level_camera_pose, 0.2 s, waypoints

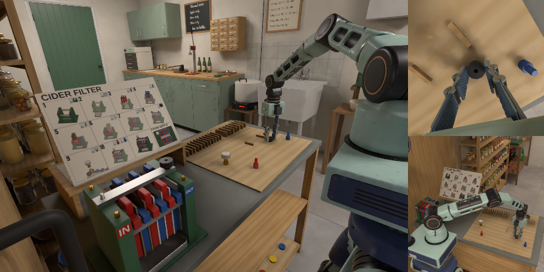R 328 447 1056, 0 100 -1, 93 0 37, 34. Base. Camera 486, -2 38 93, 100 4 0
R582612514500600499593500537034 B500500500

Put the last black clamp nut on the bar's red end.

R582612514500600499593500537024
